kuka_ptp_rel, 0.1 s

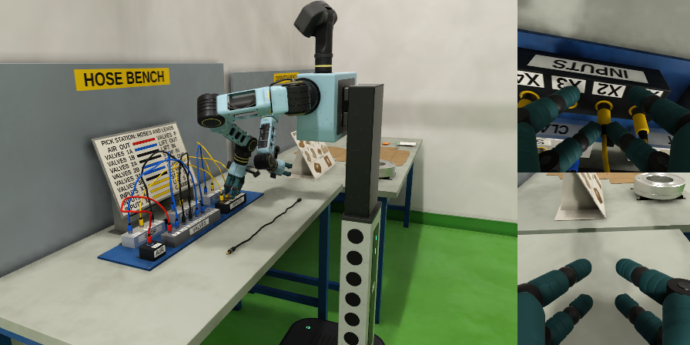R joints 83 7 -140 98 86 -107 -79, 310 -258 104, -4 -92 -39, -100 5 0, 20, tips 19 -18 131, 19 18 131, -19 18 131, -19 -18 131. L joints 85 22 -120 110 54 -68 21, 411 65 79, 30 6 -95, -18 98 1, 40, tips 19 28 131, 19 -28 131, -19 -9 131, -19 10 131. Torso joints 839. Base. Camera -387 1446 574, 42 -87 -25, -90 -43 -2

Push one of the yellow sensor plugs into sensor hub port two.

L: PTP_REL {A1 0.26, A2 0.04, A3 0.21, A4 0.22, A5 0.29, A6 -0.22, A7 -0.06}
L: SET_middle({middle_x 0.0, middle_y 1.9, middle_z -1.3})
L: SET_ring({ring_x 0.0, ring_y -2.8, ring_z -1.3})
